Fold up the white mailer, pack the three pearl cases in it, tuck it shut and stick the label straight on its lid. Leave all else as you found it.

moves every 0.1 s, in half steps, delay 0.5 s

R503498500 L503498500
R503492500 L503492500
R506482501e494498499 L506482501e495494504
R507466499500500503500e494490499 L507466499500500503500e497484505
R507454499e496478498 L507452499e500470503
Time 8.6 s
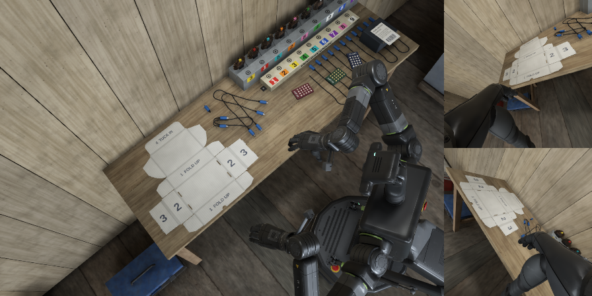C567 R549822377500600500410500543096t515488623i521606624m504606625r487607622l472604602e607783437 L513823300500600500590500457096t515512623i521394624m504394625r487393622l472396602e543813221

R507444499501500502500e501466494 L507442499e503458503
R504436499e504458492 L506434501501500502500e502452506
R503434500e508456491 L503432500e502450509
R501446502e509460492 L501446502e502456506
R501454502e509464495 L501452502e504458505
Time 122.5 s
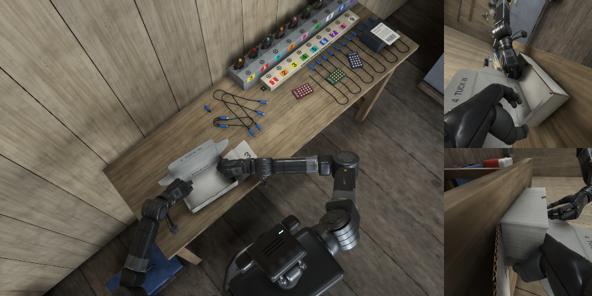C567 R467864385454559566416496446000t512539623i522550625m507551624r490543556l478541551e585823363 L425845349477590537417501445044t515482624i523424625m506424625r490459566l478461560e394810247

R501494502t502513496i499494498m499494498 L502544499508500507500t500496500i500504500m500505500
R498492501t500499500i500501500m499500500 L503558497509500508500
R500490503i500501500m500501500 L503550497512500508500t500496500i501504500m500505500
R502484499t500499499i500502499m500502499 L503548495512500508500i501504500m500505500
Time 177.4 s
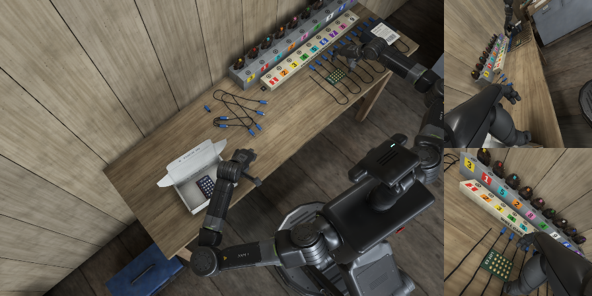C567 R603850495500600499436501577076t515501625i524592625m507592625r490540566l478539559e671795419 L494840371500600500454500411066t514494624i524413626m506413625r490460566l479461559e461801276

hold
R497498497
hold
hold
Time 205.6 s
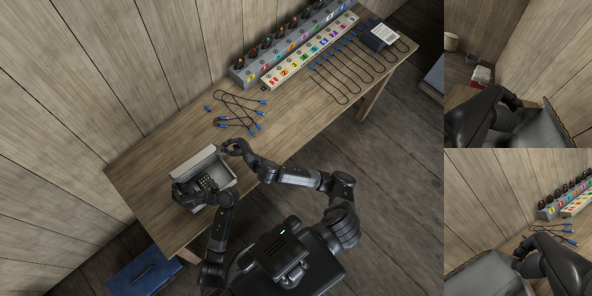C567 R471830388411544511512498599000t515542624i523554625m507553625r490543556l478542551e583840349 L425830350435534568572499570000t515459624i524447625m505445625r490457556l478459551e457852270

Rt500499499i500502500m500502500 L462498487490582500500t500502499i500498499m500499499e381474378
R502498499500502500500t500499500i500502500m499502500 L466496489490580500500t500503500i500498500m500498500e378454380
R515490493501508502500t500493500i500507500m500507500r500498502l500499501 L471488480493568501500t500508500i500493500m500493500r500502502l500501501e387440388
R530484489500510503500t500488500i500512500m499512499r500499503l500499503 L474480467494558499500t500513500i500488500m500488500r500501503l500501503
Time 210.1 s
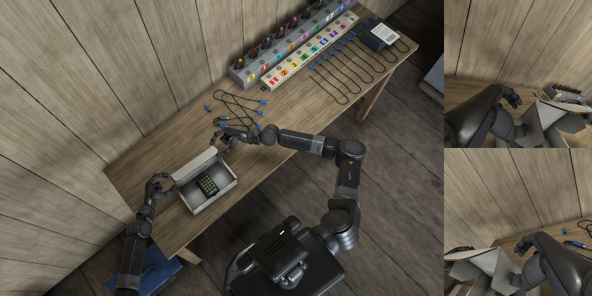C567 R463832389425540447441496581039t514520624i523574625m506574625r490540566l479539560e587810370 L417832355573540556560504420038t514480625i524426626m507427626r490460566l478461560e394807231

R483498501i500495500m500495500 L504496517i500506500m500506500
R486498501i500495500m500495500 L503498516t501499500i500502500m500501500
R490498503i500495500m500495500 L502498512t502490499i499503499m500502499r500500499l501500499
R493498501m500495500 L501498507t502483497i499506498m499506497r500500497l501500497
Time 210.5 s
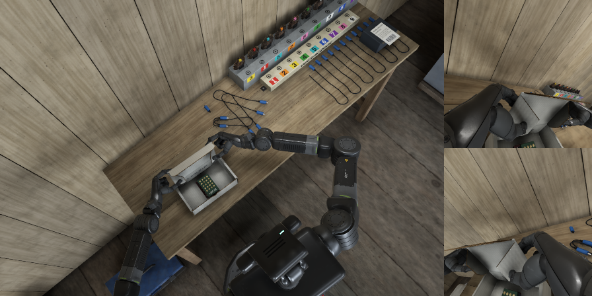C567 R457832385425540447441496580030t514523624i523568625m506567625r490540566l479539560e583809372 L423832360573540556559504420028t514476624i524433626m507434626r490460566l478461560e393805237

R499498498t502509499i500496499m500497499l500500499 L501498502t502487497i499505498m499505497
R501498494t503526493i499490496m499492495r500500497l500500498 L503496497t501489498i499507498m500507498r500500497l500500497
R503498495t505540485i497484492m499486491l501500497 Lt500492498i499507498m500506498r500500497l500500498
Rt504536485i497482491m499483490r500500497 Lt500492498m500506498r500500497l500500498
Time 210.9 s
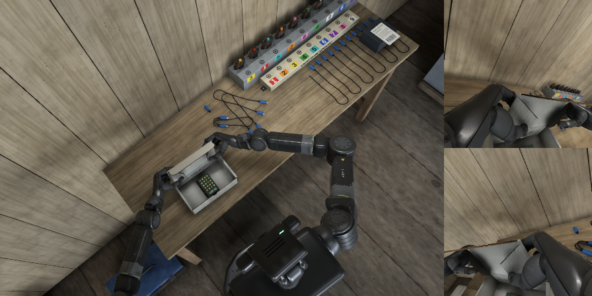C567 R453832385425540447441496580027t514520624i523562626m506561625r490540566l479539560e579809373 L424832364573540556559504420026t514480624i524439626m507440626r490460566l478461560e393805241

Rt502526489i497482492m499483491r500500497l501501497 L502498496t500491498i499506499m499506498r500500497l501499498
Ri496482492 Lt500493499r500500497l501499498
Rt503527487i497481492m501483491r500500497l500500498 Lt500491498l500499498
R504498499502500499500t504530486i499480491m500482490r500500497l500500498 Lt500494498i500504498m500504498r500499498l500499498
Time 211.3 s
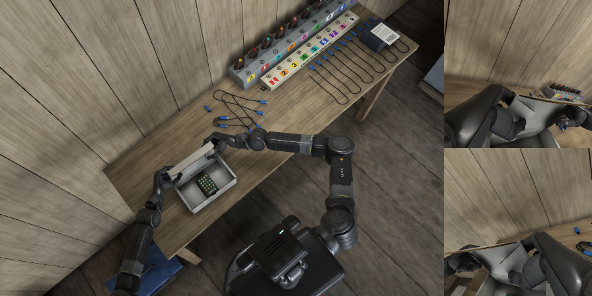C567 R452832385425540447441496581016t515526623i524558625m506557624r490540565l479539559e578809373 L424832365573540556559504420010t515469623i523443624m506444624r490460563l479461557e393805241

R502498499t502524490i497484493m500485492l500500498 Lt500491497i500506498m500506498
Rt501520493i499486494m499487494r500501497l500501498 Ll500499499
Rl500501498 Lt500491498r499499499l500499499
Ri497488495
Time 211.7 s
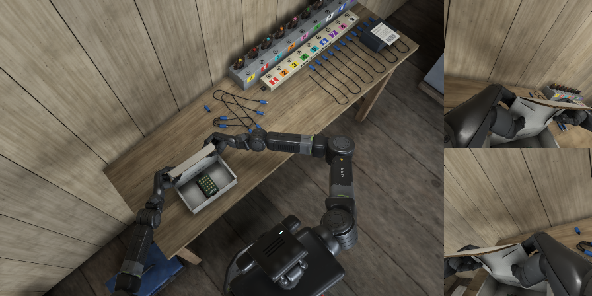C567 R452832385425540447441496581002t514535622i520553623m505553623r490540561l479540555e579809373 L424832365573540556559504420005t515466623i522446624m505447624r491460559l479460554e393805241

Rm498489494r499501499l500501499
R501496494 Lt500489497i499505499m500506498r500499499
Rt501526489i497486493m499487492r500501499l500501499 L503498497
Rt503529487i497484492m503484490r500502499
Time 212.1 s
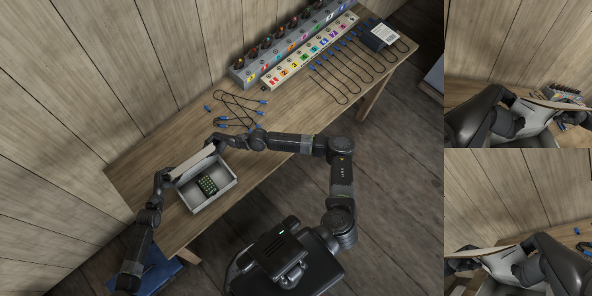C567 R452832385425541447441496581002t515534622i523552624m505552624r490540558l479540553e579809373 L424832364573540556559504420004t515467623i524447624m506448624r491459557l479459552e393805241

Rt503533484i497482491m501483489
hold
Ri495483491 L502498499t500486496i498506498m500507497r500499500
Rt500517494i498491496m499491495 Lt500493498i499503499m500504498
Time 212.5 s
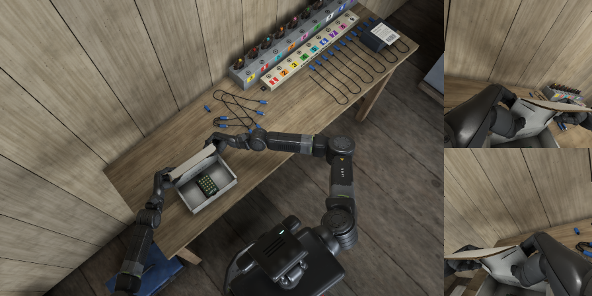C567 R452832385425541447441496581003t514534623i522552625m502551624r490541557l478541551e579808373 L424832364573540556559504420004t515467624i524448625m506448624r490458557l478458551e393805241

R501496502t500499500i501500500m499500500 L496498498t500501500i501500500m499500500r500501500
R509496508i500501500m500501500 L487498493i500499500m500499500r500501500
R519496521t500499500i500502500m500502500 L473498486t500501500i500498500m500498500
R535496534t500499500i500502500m500502500 L457498475t500501500i500497500m500498500
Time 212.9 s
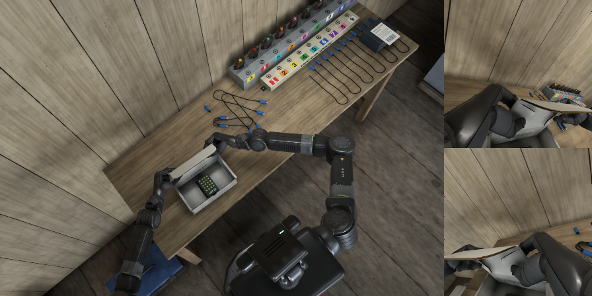C567 R453832385426541447441496581002t515534623i523551625m507551624r490543556l478542551e579808373 L425832364573540556560504420004t514467624i524448625m506448625r490458556l478458551e393805241

R549498545t500498499i500502499m500502499 L447498466t500502500i500497500m500497500
R560498552t500493500i500512500m500512500r500498503l500499503 L435498457t500507500i501487500m500487500r500500503l500502502
R566498557t500486501i500519500m500518501r500499503 L427496451t500514500i500482500m500482500r500501504l501503503
R555498559506490498500t500483501i500521501m500521501r500498507l501498506 L440474451499498508500t501514500i500482500m500482500r500503504l500502505
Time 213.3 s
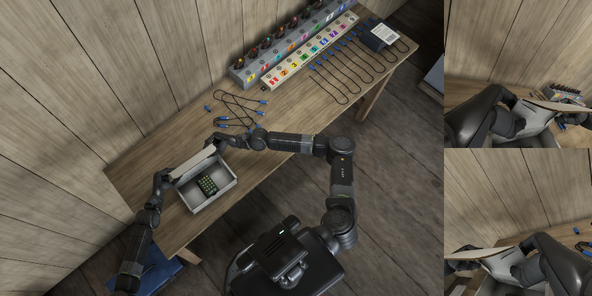C567 R453832386426541447441496580006t515531623i524553625m507553625r490543556l478542551e579809373 L423832364573540556559504420008t515470624i524447625m506447625r490458556l478458551e393805241

R528498554518474491500t500485501i499517501m499517501r500500504l500499504e469502507 L472436453499498524500t501508500m500489500r500501506e481432454
R503498549527462486500t500493500i499510500r500500502l500500503e434490520 L503404462497496538500t500501500
R492498545532456485500t500499500r500500502l500500502 L519396472494496543500t500498500l501500502
R493502539532456485500 L529404485491496543500r500500502
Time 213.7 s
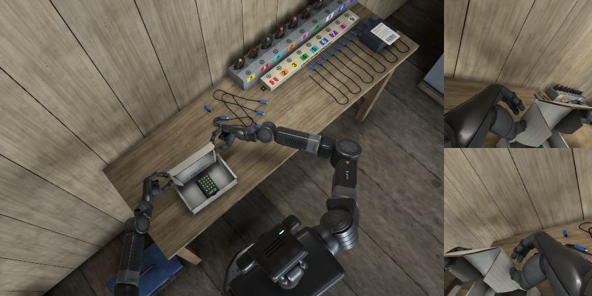C567 R462832395426541447441496581020t515526623i524561625m507561624r490542557l478541552e584812370 L412832357573540556560504420022t514475624i524438625m506438625r490458558l478459552e394808234

R492502535534456485500r500500502 L537418511484492547500l500500502
R489504527536454487500r500500502l501500501 L546434535478490549500t500499500l500500502
R484510515537454491500 L552446558475486551500
R480516503536452497500r500499501 L559456570473486550500
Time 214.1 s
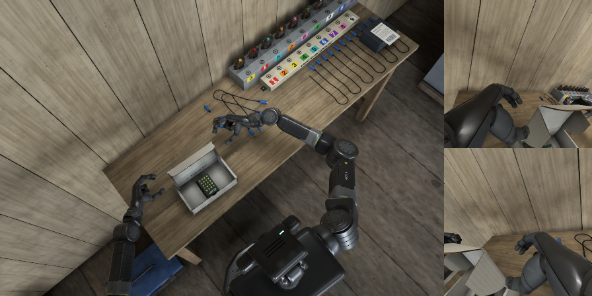C567 R468833405437551441428491569056t515510624i524581626m506581626r490541562l478540557e581813370 L407821349564552557560513421046t515485624i524424625m506424625r490460564l478461557e392799225

R477522490538452503500r500499501l500499501 L567466577474486544500
R474522480538452506500 L577478577478490536500
R473526470538452508500 L585496573486494524500e535476633
R471526464534452511500 L580508561493496513500
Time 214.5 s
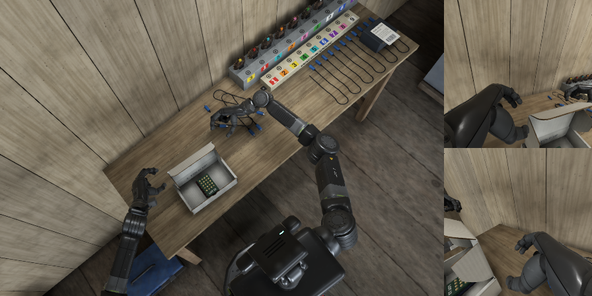C567 R466834411461569439411486543055t515511624i524582625m506581626r490541565l479540559e563808375 L413808352542574552558522422044t515483624i524424625m506424625r490460566l479461559e390788229

R469528458536452512500 L552508535498498504500
R466530455536452512500 L523504512
R463532450536452512500
R455534441533454512500 L500498497
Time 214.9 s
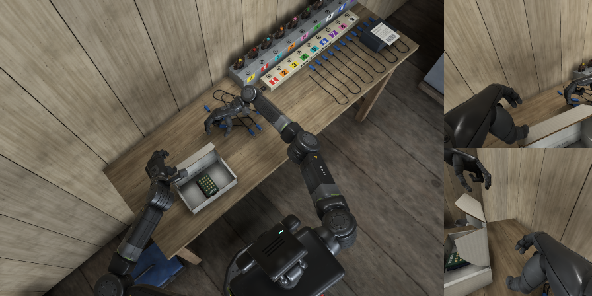C567 R462839409477582448403479509055t515511624i524582625m506581626r490540566l479539560e546803374 L425803366517589541558525422044t515483624i524424625m506424625r490460566l479461559e392783255

R446538430528462509500
R439542421521472507500
R432540416
R439534424e485528481
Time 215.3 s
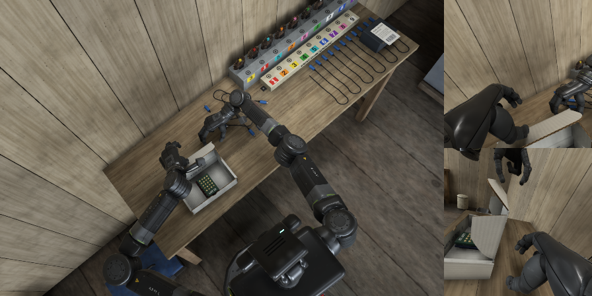C567 R457846403485591462407473474055t515511624i524582625m506581626r490540566l478539560e533800371 L433805373513591540558526423044t515483624i524424625m506424625r490460566l479461559e397782269

R461518449e491516489
R487506477
hold
hold
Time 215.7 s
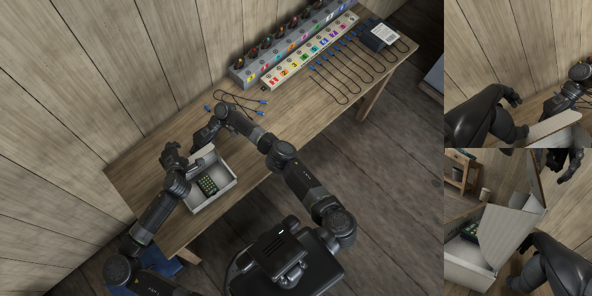C567 R446854391487596474418475449055t515511624i524582625m506581626r490540566l478539560e525802366 L433805373513591540558526423044t515483624i524424625m506424625r490460566l479461559e397782269

hold
hold
hold
R504496499
